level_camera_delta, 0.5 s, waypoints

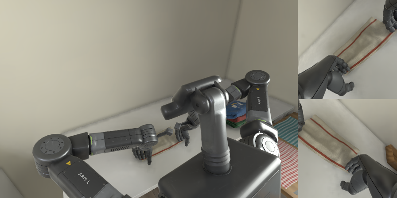R 147 650 640, 9 98 -15, -48 17 86, 34, tips 15 23 124, 21 72 126, 4 71 125, -13 71 122, -28 73 109. L -40 650 536, 7 98 -16, 38 -18 -91, 33, tips 15 -23 124, 21 -72 126, 4 -71 125, -12 -71 121, -28 -73 109. Base. Camera 675, -2 51 86, 100 5 0

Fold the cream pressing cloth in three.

R494481505505507502503t500498500i500500500m500502500r500502500l500502500 L500479508506510501503t500502500i500499500m500498500r500498500l500498500 B500500500
